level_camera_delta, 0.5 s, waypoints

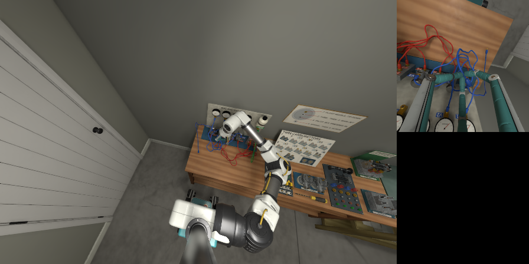R 166 912 476, -7 98 18, -87 -15 48, 3, tips 0 -6 199, 9 5 200, -7 2 200. Base. Camera 1183, 0 86 51, 100 0 0

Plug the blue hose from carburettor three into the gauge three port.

R603510574503575518536t500525489i466480482m532483482 B500500500
